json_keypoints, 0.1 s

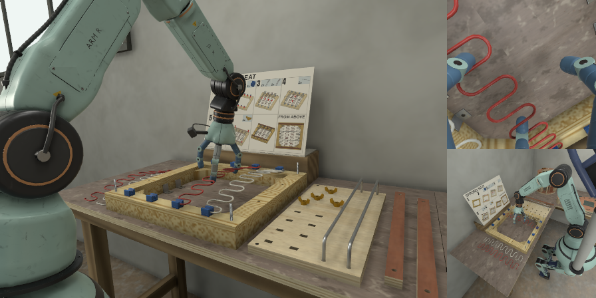R 452 22 72, -1 21 -98, 88 47 9, 108, tips 0 -66 146, 50 28 147, -54 32 146. Base. Camera -200 -458 283, 81 56 -18, 56 -83 -4
{"arm": {"points": [453.5, -3.1, 189.5, 395.9, -7.9, 66.4, 508.1, 52.2, 77.9], "thumb": [0.0, -65.7, 146.4], "index": [49.6, 28.5, 146.6], "middle": [-54.0, 32.4, 146.2]}, "base": [0.0, 0.0, 0.000]}

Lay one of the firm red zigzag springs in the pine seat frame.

{"arm": {"points": [453.5, -2.9, 189.5, 403.3, -3.9, 67.2, 500.8, 48.4, 77.1], "thumb": [0.0, -60.7, 147.4], "index": [47.6, 27.5, 147.6], "middle": [-49.0, 27.4, 147.2]}, "base": [0.2, 0.0, 0.000]}
